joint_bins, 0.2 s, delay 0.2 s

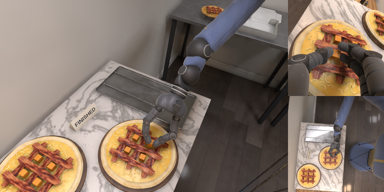R joints 64 42 -105 116 -21 -7 121, 543 75 72, 1 77 -64, 93 23 29, 10, tips 0 -17 177, 15 13 177, -15 18 179. Torso joints 916. Base. Camera 381 441 702, 35 -60 -72, -82 -56 6

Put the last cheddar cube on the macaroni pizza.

127 128 128 128 128 128 127 0 128 128 128 128 128 128 128 128 128 128 128 128 128
